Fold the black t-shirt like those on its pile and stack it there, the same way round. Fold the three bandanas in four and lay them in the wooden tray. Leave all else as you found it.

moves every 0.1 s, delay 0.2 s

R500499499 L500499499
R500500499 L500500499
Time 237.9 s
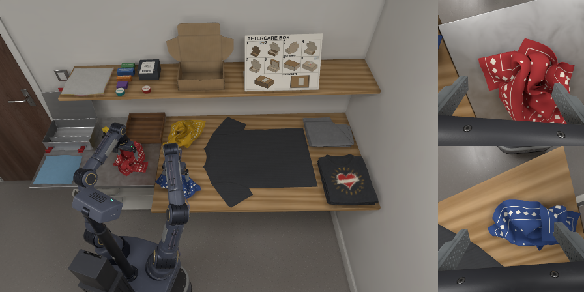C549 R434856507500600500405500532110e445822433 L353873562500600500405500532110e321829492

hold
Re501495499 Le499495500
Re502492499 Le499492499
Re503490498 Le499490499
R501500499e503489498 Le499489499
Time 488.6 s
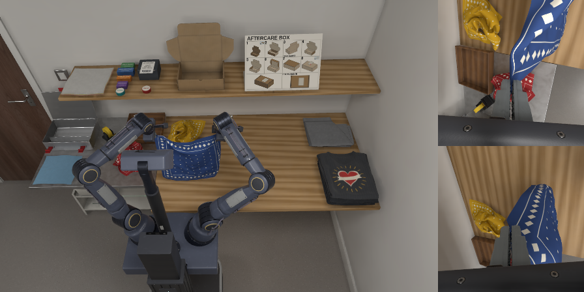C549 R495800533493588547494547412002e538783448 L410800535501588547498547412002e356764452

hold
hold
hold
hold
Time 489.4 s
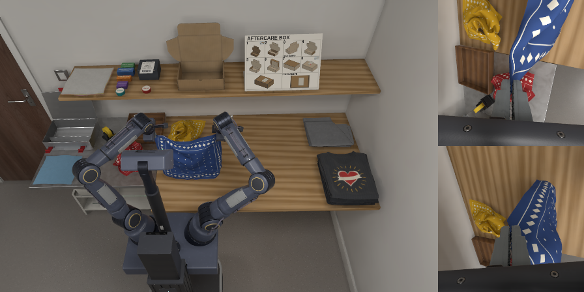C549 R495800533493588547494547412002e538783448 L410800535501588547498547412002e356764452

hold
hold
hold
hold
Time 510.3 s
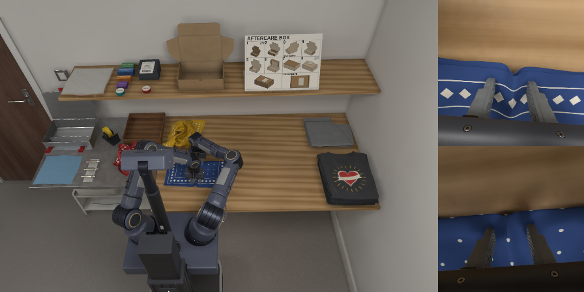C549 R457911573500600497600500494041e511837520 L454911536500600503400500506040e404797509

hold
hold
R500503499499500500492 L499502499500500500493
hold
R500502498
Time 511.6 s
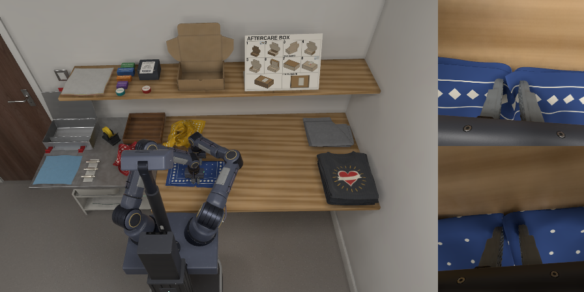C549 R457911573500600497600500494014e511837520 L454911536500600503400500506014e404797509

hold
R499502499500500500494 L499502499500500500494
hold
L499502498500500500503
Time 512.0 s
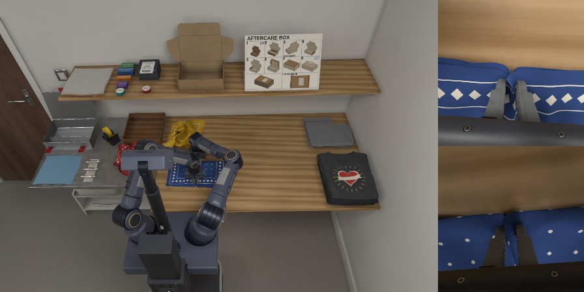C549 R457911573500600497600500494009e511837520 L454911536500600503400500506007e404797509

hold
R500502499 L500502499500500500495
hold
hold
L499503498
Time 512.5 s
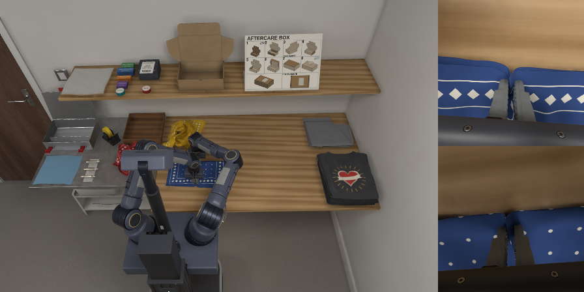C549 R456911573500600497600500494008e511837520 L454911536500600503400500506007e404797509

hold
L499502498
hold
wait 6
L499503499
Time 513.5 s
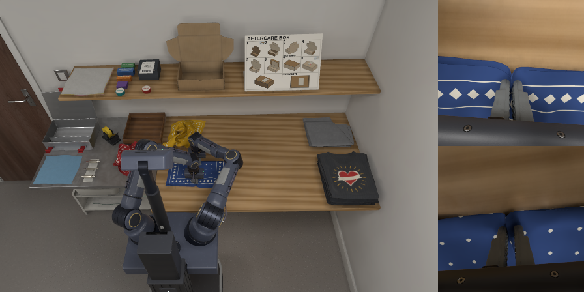C549 R456911573500600497600500494008e511837520 L454911536500600503400500506004e404797509

hold
hold
L499502498
hold
hold
hold
hold
hold
L499503499
hold
hold
L499502498
hold
hold
hold
hold
hold
L499503499
hold
hold
L499502498
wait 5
L499503499
hold
hold
L499502498
hold
hold
hold
hold
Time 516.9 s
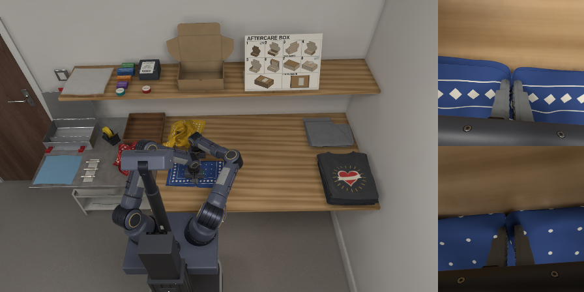C549 R456911573500600497600500494008e511837520 L454911536500600503400500506004e404797509

hold
L499503499
hold
hold
L499502498
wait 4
L500501498
R500501499 L500500498
R500499499 L500498498
R500497499 L499496498
R500495499 L499493499
R500494499 L500492499
R500493499 L500492499
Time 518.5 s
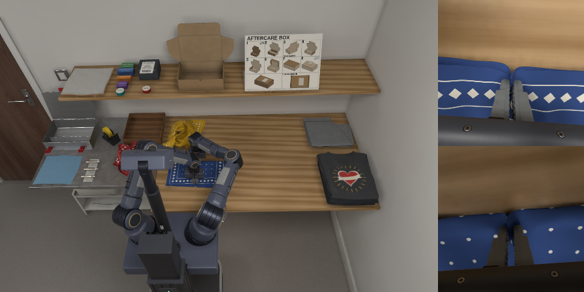C549 R457910573500600497600500494007e511837520 L454910536500600503400500506004e404797509

R500492499 L500491499
R499491499 L499491499
R499492499 L499492499
R499492499500500500495 L499492499
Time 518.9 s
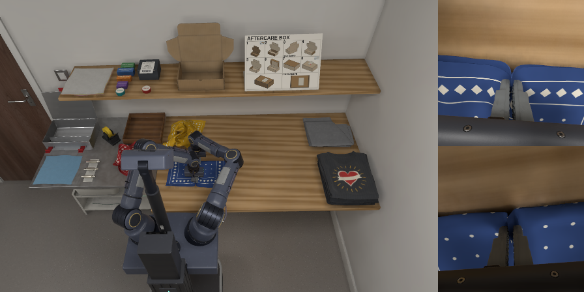C549 R457907573500600497600500494006e511835520 L454907536500600503400500506004e403795508

R499491500 L499491499
R499490500 L500491499
R500491499 L500492499
R500492499 L499493499
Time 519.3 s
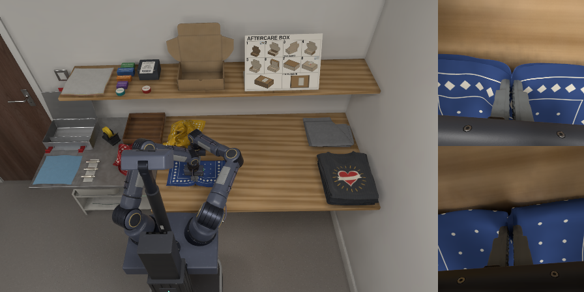C549 R457904573500600497600500494006e511833520 L454903536500600503400500506004e401793507

R499493499 L499494499
R499494499 L499495499
R499495499 L500496499
hold
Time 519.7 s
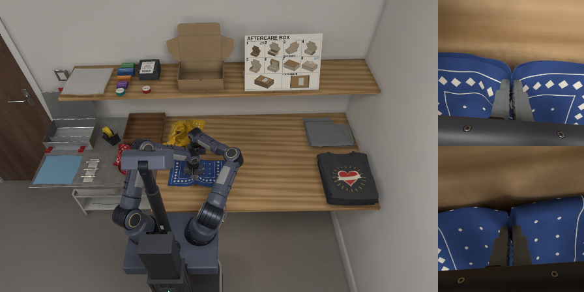C549 R457901573500600497600500494004e511831520 L454901536500600503400500506004e401792506

hold
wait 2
R500496499 L499496499
R500491499 L499491499
R499484499 L499485499
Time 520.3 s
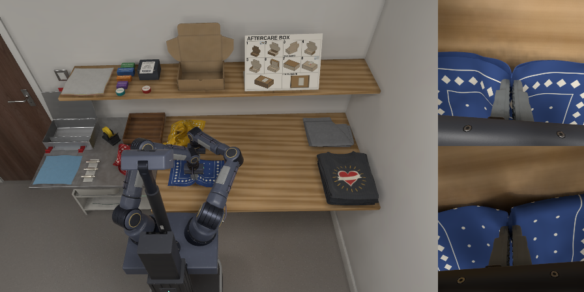C549 R457900573500600497600500494004e511831519 L454900536500600503400500506004e400791505

R499479499e498494500 L499480499
R499474499e498491499 L499473499
R500471499e498488498 L499470499
R500469499e497487498 L500469499
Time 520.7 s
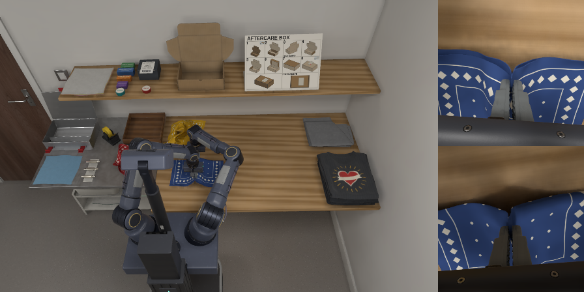C549 R457894573500600497600500494004e511828519 L454894536500600503400500506004e399788504

R500469500499500500500e495487498 L500469499
R499467500499501500500e494487498 L499468499500501500500
R499467499500503500500e495487498 L498468499500503500500
R501466499500505500500 L497466499500505500500
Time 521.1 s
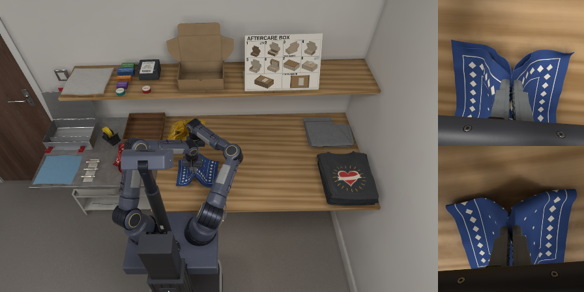C549 R457881573499600497600500494004e510822518 L454881536500600503400500506004e395783500

R503465499500506500500 L495466499500506500500
R503468498500506499500 L493468500500506500500
R503472498500507500500 L492472500500507501500
R502479498501510501500 L491479501500510502500
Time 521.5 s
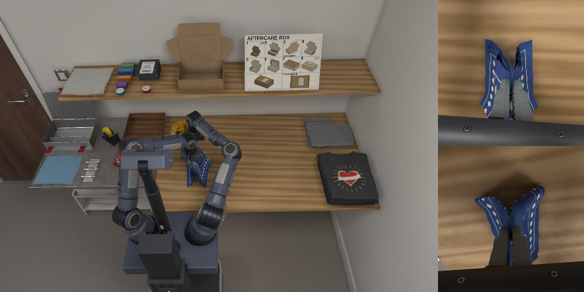C549 R457867573499600496599501487004e509815516 L453867536501600503401500513004e391779496

R502485498501512502500 L491485502501512502500
R502488498502514502500 L489488503502514503500
R502489497502515503500e508497495 L486489504502515504500
R501490496502515504500e509498495 L485490505502515504500
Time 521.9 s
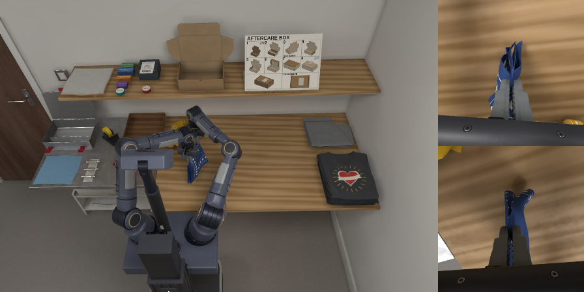C549 R459858573497600498596502474004e509810514 L450858537500600504404499526004e387777493

R502491497502515504500e509496494 L484491506502515503500
R501491496502515503500e508495494 L483492506502515503500
R501492496502515503500 L482493506502515503500
R500493496502515503500 L482494507502514504500
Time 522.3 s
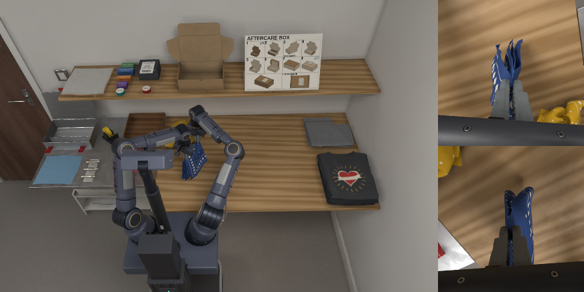C549 R459853572492600502588508453004e513808511 L444853540496600507412493547004e383776492

R500494495501515503500 L482493508502515504500
R500494495502515503500 L483494507502515503500
R499495496502515504500 L483495507502515503500
R499495496503514503500 L484495507503514503500
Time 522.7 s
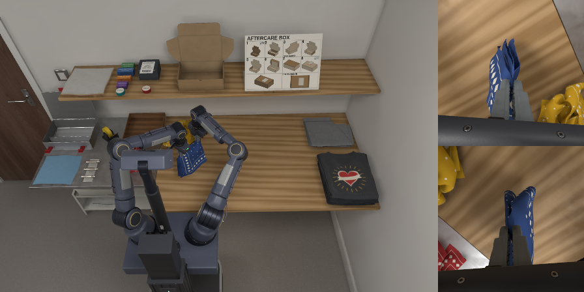C549 R460851571489599507575513435004e516805508 L436851543493599511425487565004e379775491

R499496496503514503500 L485496507504514503500
R498496495504514502500 L486496507505515502500
R497496494505515502500 L487496508505515502500
R497496494506515502500e506492491 L487496508505514502500
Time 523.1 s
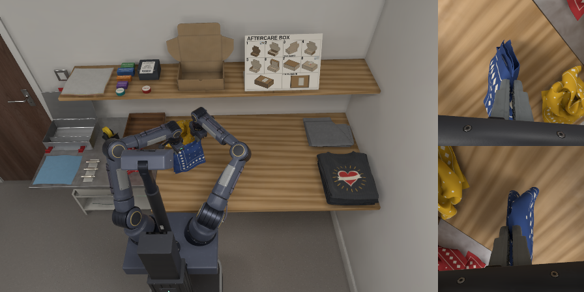C549 R460849569486598513559519421004e519802504 L430849547492598517441481578004e374774489

R497496494505515502500 L488496509506514502500e487500497
R496496494505514502500 L488497510506514502500
R495497493505514502500 L488497511505515502500
R494497493505514502500 L488497510505515502500
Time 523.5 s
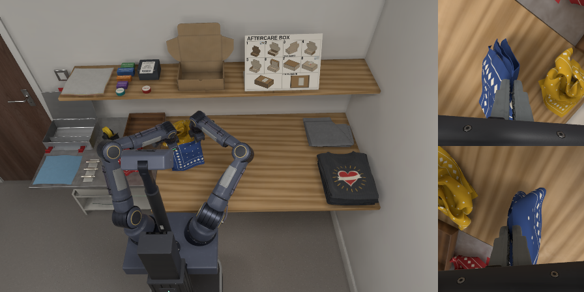C549 R458848567487596523540527412004e522798499 L425847551494596526459474587004e369773487

R494497493505514501500 L489497510506514502500
R494497492505514501500 L490497511506514502500
R494498492506515502500 L490498512505514502500
R493498493505513502500 L491499511504512502500
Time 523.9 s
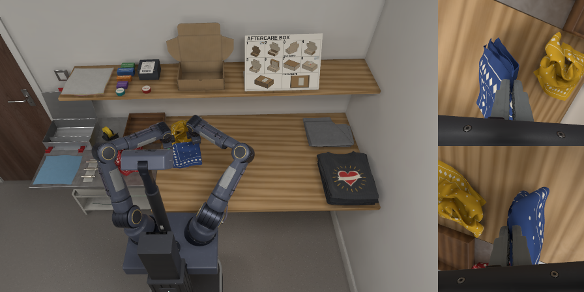C549 R456847565491594533521534408004e521793495 L420847556498594534480466592004e364773485

R494499494504511501500 L493499509504511501500
R496499495502508501500 L495499506503508501500
R497499496502505501500 L496499503502505501500
R499499497 L498499502502503500500
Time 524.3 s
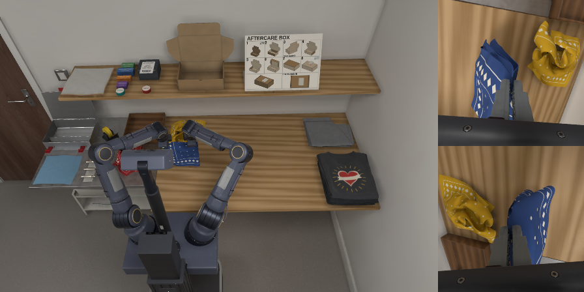C549 R454846562496591541502541409004e519788492 L416846561503591540497460592004e360773484

L500499500501501500500
L500499499
R500499499500501500500 L500499499
hold
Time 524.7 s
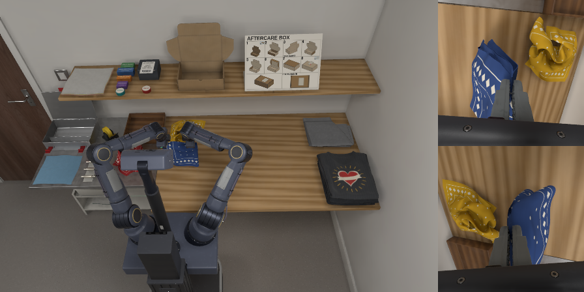C549 R453846561497591542498542409004e518787491 L415846562504591542502458591004e359773484

hold
hold
hold
hold
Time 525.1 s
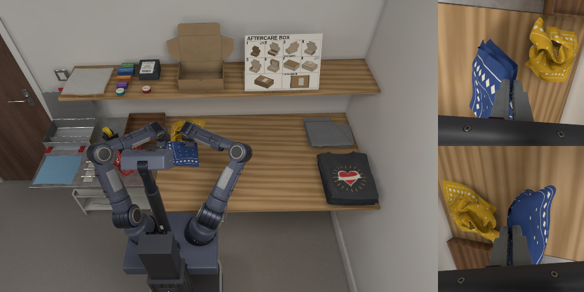C549 R453846561498591542498542409004e518787491 L415846562504591542502458591004e359773484

hold
hold
hold
hold
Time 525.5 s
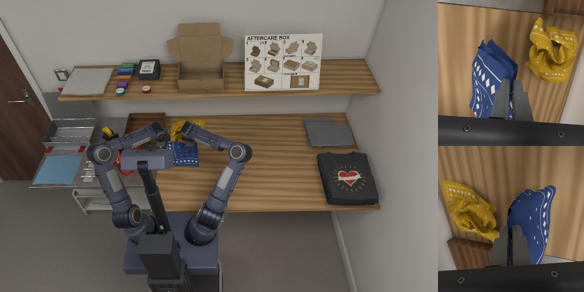C549 R453846561498591542498542409004e518787491 L415846562504591542502458591004e359773484

hold
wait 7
B500501500
B500507500
B500517500
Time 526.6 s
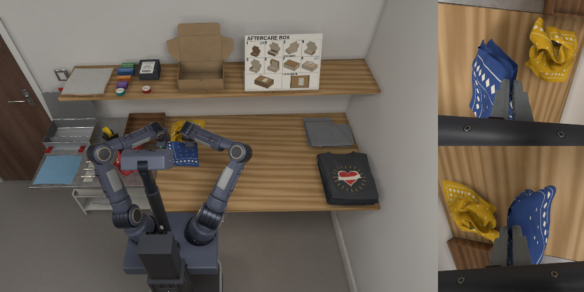C549 R453846561498591542498542409004e518787491 L415846562504591542502458591004e359773484

R498499499 B500528500
Re502503503 B500538500
B500547500
B501554500
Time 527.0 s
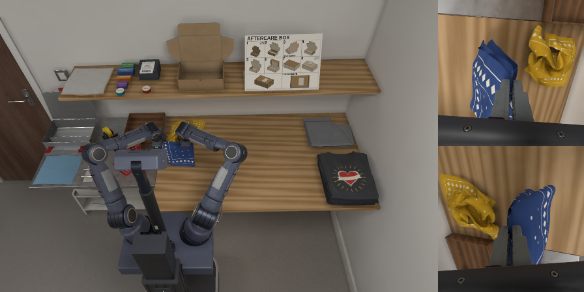C549 R444846561497591542498542409004e511787492 L407846562504591542502458591004e352773484

B501560500
B500564500
B500568500
B501569500
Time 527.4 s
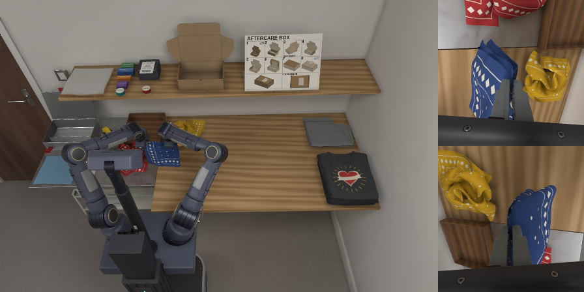C549 R421846562497591542498542409004e490788493 L383846563504591542502458591004e330773484

B501568500
B500565500
B500561500
B500555500
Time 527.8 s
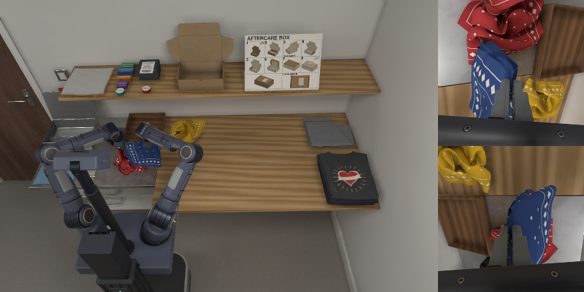C549 R391846563498591542498542409004e461788493 L354846564504591542502458591004e301773485

B500545501
B500538500
B500528500
B500518500
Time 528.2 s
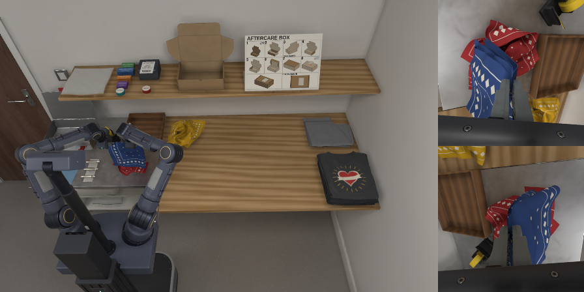C549 R369846563498591542498542409004e437788494 L332846564504591542502458591004e278773485

B502508500
B508509500
B518519500
B526528500
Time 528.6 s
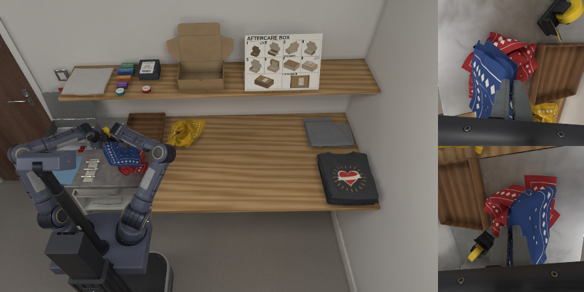C549 R363846563498591542498542409004e429788494 L325846564504591542502458591004e269773486

B528531500
B524526500
B515516500
B509504500
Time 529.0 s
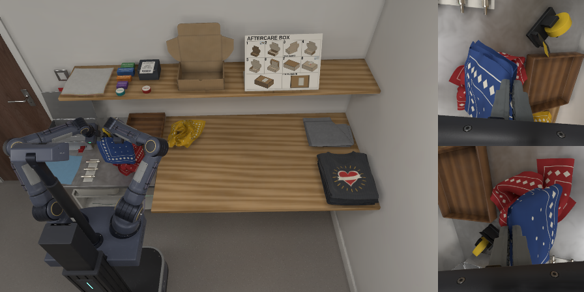C549 R351846575498591542498542409004e418788504 L313847576504591542502458591004e259773496

B517499500
B532499500
B543500500
B545500500
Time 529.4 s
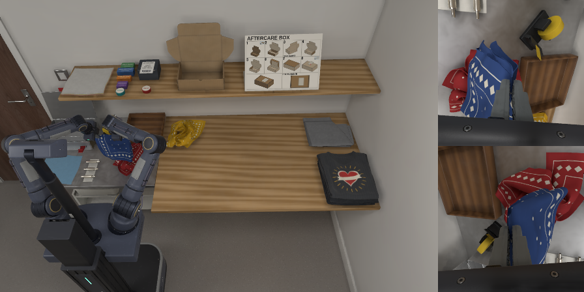C549 R350845580497590543498543410004e415788510 L312845581504590543502457590004e255773502

B538500500
B523500499
hold
hold
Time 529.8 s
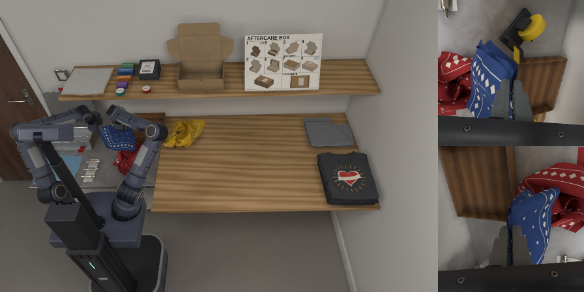C549 R349847599498591542498542409004e415788528 L312847600504591542502458591004e256773520

hold
hold
hold
hold
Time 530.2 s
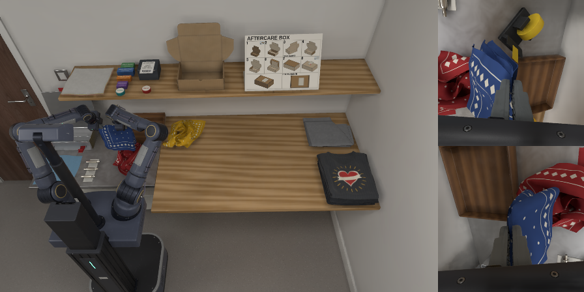C549 R350846598498590542498542409004e415788529 L312846599504591542502458591004e256773521

hold
hold
hold
hold
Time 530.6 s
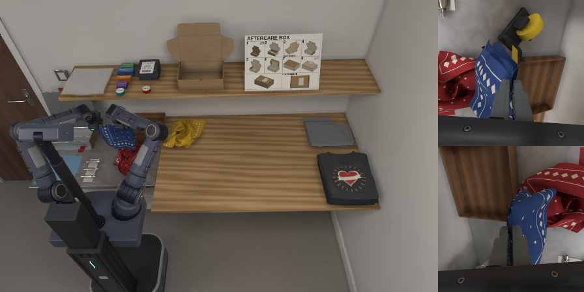C549 R350846599498591542497542409004e415788530 L312846600504591542502458591004e256773522

hold
hold
hold
hold
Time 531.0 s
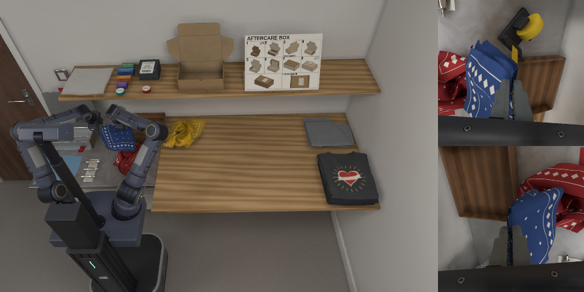C549 R350846599498591542497542409004e415788530 L312846600504591542502458591004e256773522

hold
hold
hold
hold
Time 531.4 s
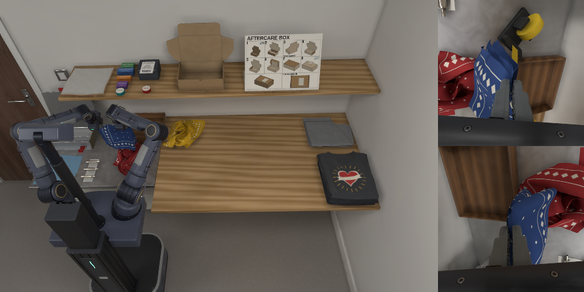C549 R350846599498591542497542409004e415788530 L312846600504591542502458591004e256773522

hold
hold
hold
hold
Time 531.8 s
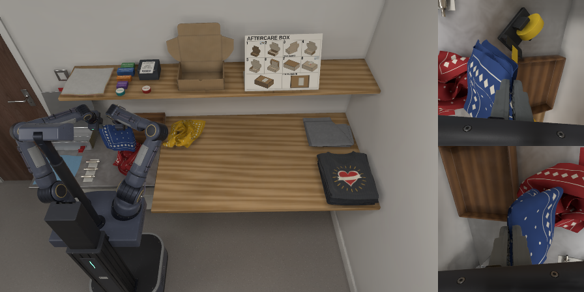C549 R350846599498591542497542409004e415788530 L312846600504591542502458591004e256773522

hold
hold
hold
hold
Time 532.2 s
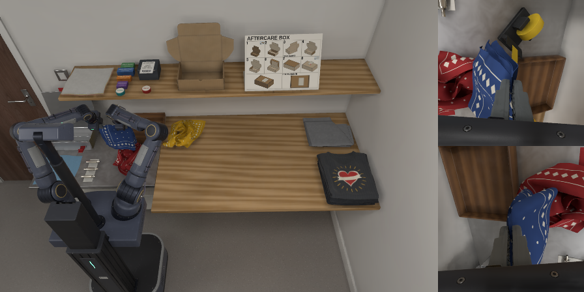C549 R350846599498591542497542409004e415788530 L312846600504591542502458591004e256773522

hold
hold
hold
hold
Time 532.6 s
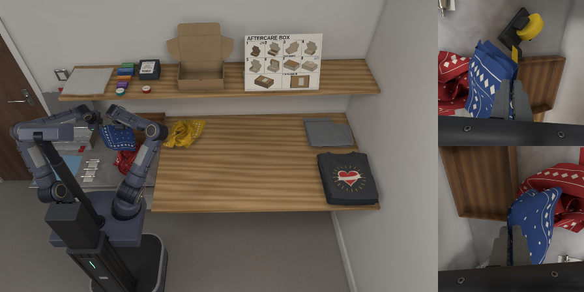C549 R350846599498591542497542409004e415788530 L312846600504591542502458591004e256773522

hold
hold
hold
hold
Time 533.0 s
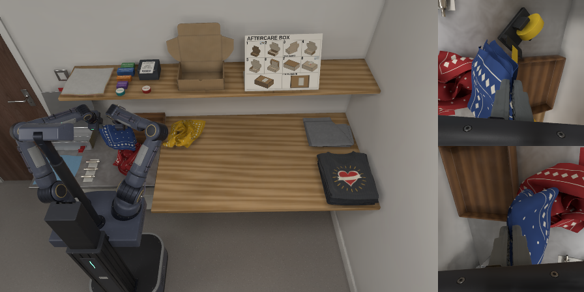C549 R350846599498591542497542409004e415788530 L312846600504591542502458591004e256773522

hold
hold
hold
hold
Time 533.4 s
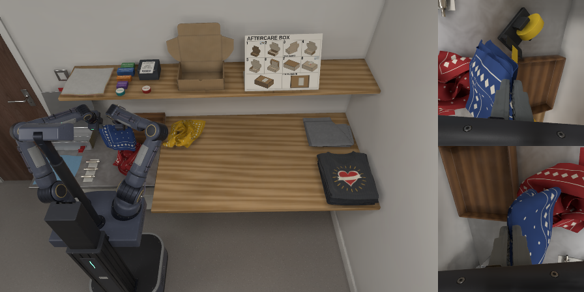C549 R350846599498591542497542409004e415788530 L312846600504591542502458591004e256773522

hold
hold
hold
hold
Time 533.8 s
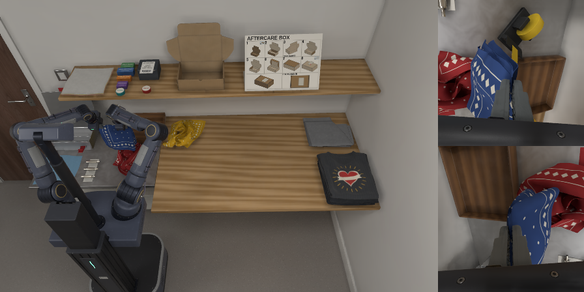C549 R350846599498591542497542409004e415788530 L312846600504591542502458591004e256773522

hold
hold
hold
hold
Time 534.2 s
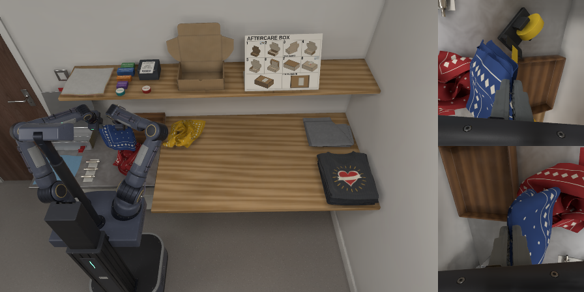C549 R350846599498591542497542409004e415788530 L312846600504591542502458591004e256773522

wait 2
R502500501502500500500 L503500501502500500500
R506500503504500500500 L506500503504500500500
R510500507507500500500 L510500506507500500500
R513499510509500500500 L513499510509500500500
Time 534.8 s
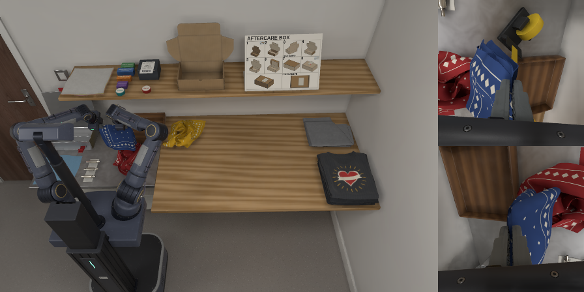C549 R350846599498590543498543410004e415788529 L313846600504590543502457590004e256773522

R517499513511500500500 L516500513511500500500
R518500515513500500500 L518500516513500500500
R518501517514501500500 L518500517514501500500
R517500519514500500500 L517500518515501500500
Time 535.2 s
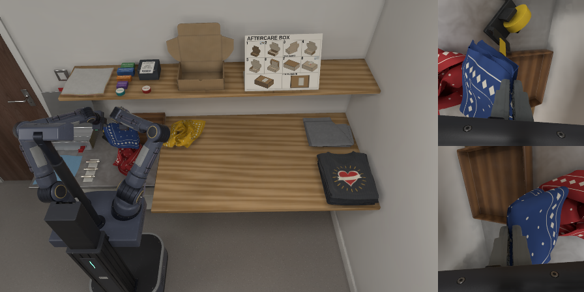C549 R355846604498584554498554416004e419787525 L318846605504584553502446584004e260773523

R515500520514500500500e508504497 L515500520514500500500
R514500521513500500500 L514500521513500500500
R512500522511500500500 L513500522512500499500
R512500523510500500500 L512500523511500499500
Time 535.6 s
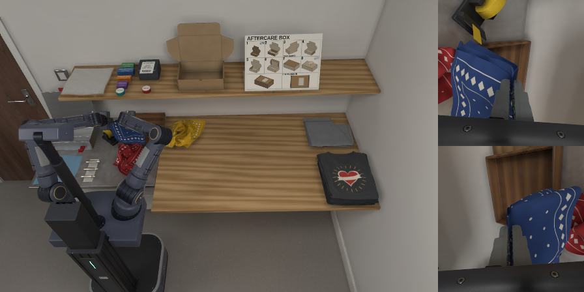C549 R363847612498572570498570428004e422787522 L326847613505572569502430572004e267774527

R512501524510500500500 L512500524510500500500
R513500525511500500500 L512500525510500500500
R512500525511500500500 L512501526510500500500
R511500525510500500500e507518513 L511501525510500500500
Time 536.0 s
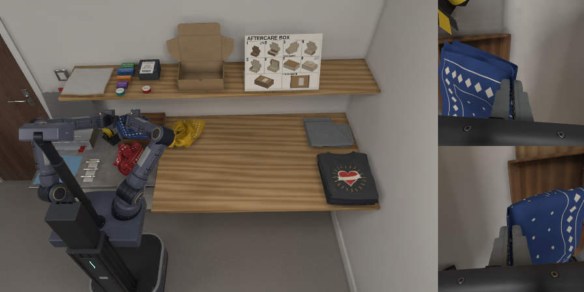C549 R369848622498561579498579439004e424790524 L332848623505560580501420560004e274777532

R510501526510500499500 L510500525511500500500
R510501526510500500500 L510500526511500500500
R509501525510501500500 L509501525510500500500
R509501525510501500500 L508502525509500500500
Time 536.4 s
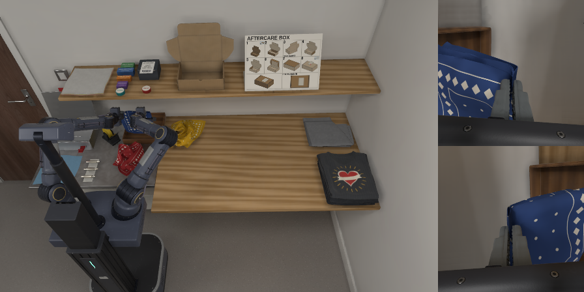C549 R374848634498549587499587451004e427796528 L337848635505548587501412548004e282782538

R507502525507500500500 L506502525506500499500
R506503525 L505503525
R504505526 L503504526502500500500
R502505526501500500500 L502506526
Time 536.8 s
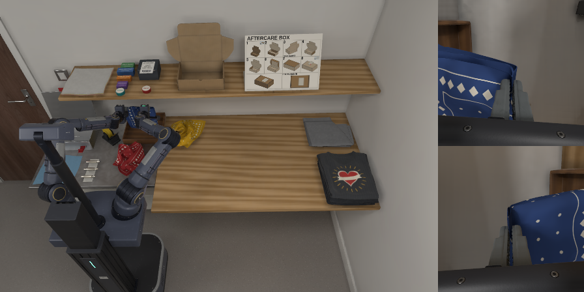C549 R378849645499537593499593462004e428805534 L341850646505538592501407538004e288789544

R500507525502500500500 L500507525502500500500
R498508525 L498508526
R498508525 L497508526
R497508526501500499500e486520518 L496509526
